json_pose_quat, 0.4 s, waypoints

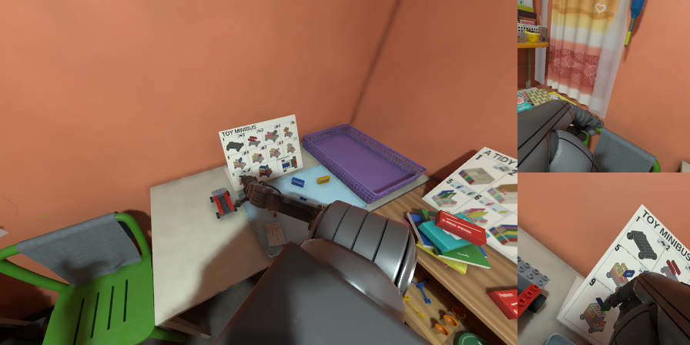R 476 -407 845, 34 -15 -93, 80 -47 37, 55, tips 13 -8 104, 13 83 106, 5 36 62, -8 34 55, -18 33 50. L 427 345 1199, 35 -72 -59, -90 -43 -1, 81, tips 13 10 103, 18 -89 104, 3 -89 105, -11 -90 102, -24 -88 86. Base. Head -50 44. Camera 105 -62 1427, 47 -55 -69, -76 -65 0
{"right": {"position": [0.476, -0.407, 0.845], "rotation": [0.151, 0.850, 0.493, 0.111], "gripper": 0.055, "thumb": [0.013, -0.008, 0.104], "index": [0.013, 0.083, 0.106], "middle": [0.005, 0.036, 0.062], "ring": [-0.008, 0.034, 0.055], "little": [-0.018, 0.033, 0.050]}, "left": {"position": [0.427, 0.345, 1.199], "rotation": [0.237, 0.754, -0.478, 0.383], "gripper": 0.081, "thumb": [0.013, 0.010, 0.103], "index": [0.018, -0.089, 0.104], "middle": [0.003, -0.089, 0.105], "ring": [-0.011, -0.090, 0.102], "little": [-0.024, -0.088, 0.086]}, "base": [0.000, 0.000, 0.000], "head": [-0.868, 0.761]}

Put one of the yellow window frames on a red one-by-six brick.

{"right": {"position": [0.397, -0.453, 0.828], "rotation": [0.023, 0.882, 0.466, 0.066], "thumb": [0.013, -0.007, 0.104], "index": [0.013, 0.086, 0.104], "middle": [0.006, 0.037, 0.062]}, "left": {"position": [0.427, 0.344, 1.199], "rotation": [0.236, 0.754, -0.478, 0.384]}}
